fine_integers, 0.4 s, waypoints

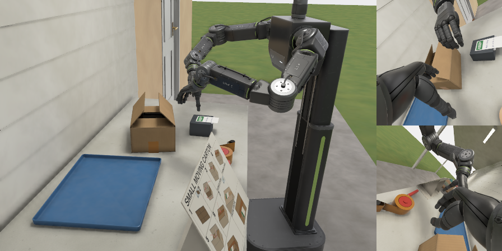R 486 20 259, 1 34 -94, 1 94 34, 21, tips 12 22 104, 18 56 105, 3 56 106, -10 56 102, -23 58 92. L 534 156 260, 3 -5 -100, -56 83 -6, 81, tips 13 11 103, 18 -90 104, 3 -90 105, -10 -91 102, -23 -88 86. Base. Camera 687 1495 746, -10 -91 -40, -99 10 1
48603,1990,25872,229,30888,5386,2101,1203,2242,10428,1800,5593,10505,341,5613,10563,-1048,5595,10217,-2321,5755,9186,53387,15643,25998,-9178,29841,-878,8060,1262,1054,10316,1771,-8979,10386,320,-8983,10526,-1036,-9075,10159,-2344,-8816,8555,0,0,0

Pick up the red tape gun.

49075,1971,25634,104,30938,5367,2095,1223,2268,10424,1823,5683,10583,350,5641,10582,-1052,5612,10222,-2299,5825,9192,53924,15671,25700,-9115,29915,-808,8060,1264,1074,10366,1777,-8961,10392,313,-8949,10478,-1041,-9057,10164,-2337,-8827,8579,0,0,0
